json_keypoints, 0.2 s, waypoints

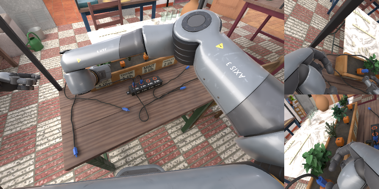R 588 166 941, 71 48 -52, 42 -88 -24, 13, tips 17 23 108, 25 61 109, 6 44 66, -13 42 58. L 466 350 1007, 17 -91 -37, -71 -37 60, 13, tips 17 -26 108, 26 -67 108, 6 -44 75, -13 -40 66. Base. Camera 124 -7 1330, 59 -6 -80, -10 -100 0
{"right": {"points": [502.9, 109.1, 1002.9, 581.4, 181.0, 945.0, 595.3, 151.7, 937.0], "thumb": [16.9, 23.0, 108.3], "index": [25.2, 61.4, 109.4], "middle": [5.6, 44.2, 65.5], "ring": [-13.5, 42.4, 58.2]}, "left": {"points": [446.5, 459.9, 1051.6, 454.5, 344.1, 1016.7, 478.3, 356.7, 996.7], "thumb": [17.3, -25.6, 107.9], "index": [25.8, -67.3, 108.5], "middle": [5.6, -43.8, 75.0], "ring": [-13.1, -39.8, 66.3]}, "base": [0.0, 0.0, 0.000]}

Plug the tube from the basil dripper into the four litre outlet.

{"right": {"points": [458.4, 75.8, 1047.9, 512.5, 137.8, 958.9, 529.0, 108.5, 955.0], "thumb": [16.9, 25.1, 108.1], "index": [25.7, 66.9, 109.3], "middle": [5.6, 43.7, 73.8], "ring": [-13.3, 40.8, 66.2]}, "left": {"points": [446.6, 458.7, 1052.7, 454.1, 343.3, 1016.6, 478.3, 356.3, 996.2], "thumb": [17.3, -25.6, 107.8], "index": [26.3, -68.0, 108.5], "middle": [5.6, -43.7, 75.2], "ring": [-13.3, -39.7, 66.3]}, "base": [0.1, 0.0, 0.000]}
